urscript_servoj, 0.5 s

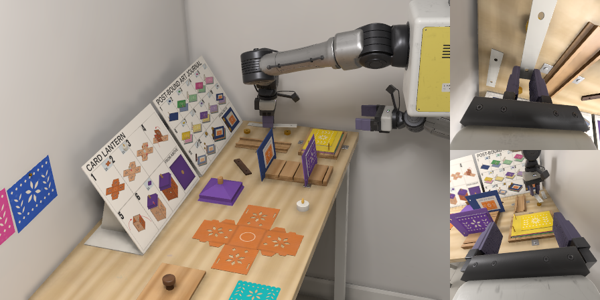R joints 16 2 -67 93 56 -15 139, 324 251 951, 21 98 -6, 98 -21 0, 94. L joints 43 70 -70 76 80 -62 -84, 441 583 868, 1 1 -100, -100 0 -1, 21. Torso joints 446. Base. Camera -1720 342 1937, 86 16 -47, 15 -99 -6
servoj([0.2807, 0.0313, -1.1625, 1.6275, 0.9860, -0.2633, 2.4298]) # right
rq_move(0) # right
servoj([0.7437, 1.2251, -1.2218, 1.3282, 1.4002, -1.0806, -1.4731]) # left
rq_move(199) # left
set_torso([0.446])
set_base([0.000, 0.000, 0.0000])

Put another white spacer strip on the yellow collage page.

servoj([0.2796, 0.0312, -1.1615, 1.6277, 0.9844, -0.2639, 2.4301]) # right
servoj([0.6619, 1.3808, -1.2504, 1.8254, 1.2435, -1.0652, -1.2060]) # left
rq_move(255) # left
set_base([0.000, 0.000, 0.0003])
